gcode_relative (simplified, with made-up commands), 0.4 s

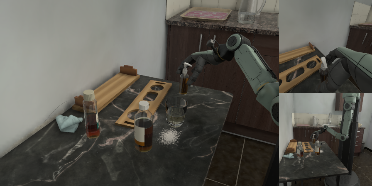R 102 -497 82, 57 -15 -81, -25 -97 0, 87, tips 19 3 149, 31 109 150, 8 109 150, -14 48 79. Base. Camera 744 317 548, -40 -79 -47, -89 45 0

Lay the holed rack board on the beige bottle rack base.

G91 G1 X0.2 Y-0.6 Z25.2 A0.0 B0.0 C0.0 S86.8
